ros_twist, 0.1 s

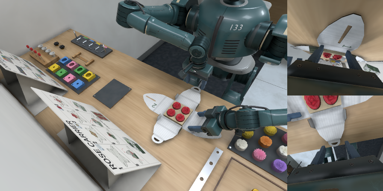R 262 2 62, -12 -1 -99, 2 -100 0, 62. L 405 92 16, 3 -72 -70, 100 4 0, 71. Base. Camera 806 226 659, -45 -47 -76, -64 76 -9

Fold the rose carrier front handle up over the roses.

right_twist: {linear: {x: -0.007, y: 0.007, z: 0.000}, angular: {x: 0.02, y: 0.02, z: 0.00}}
right_gripper: {position: 0.062}
left_twist: {linear: {x: 0.000, y: 0.000, z: 0.000}, angular: {x: 0.00, y: 0.00, z: 0.00}}
left_gripper: {position: 0.071}
cmd_vel: {linear: {x: 0.000, y: 0.000}, angular: {z: 0.00}}
